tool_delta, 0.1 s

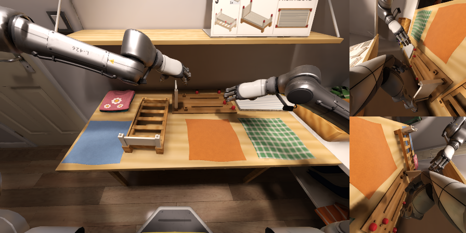R 294 345 465, -1 75 66, -100 0 -1, 49, tips 13 18 134, 25 84 135, 7 84 135, -11 84 131. L -6 272 501, -1 78 62, -100 0 -1, 99, tips 9 6 134, 25 -109 136, 6 -111 135, -11 -111 131. Base. Head 0 45. Camera 1276, 0 71 70, 100 0 0

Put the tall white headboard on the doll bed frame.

R500500500500500500499t500500500i500500500m500499500r500500500 L499499506500500500499t500499499i500501499m500503500r500503500 B500500500
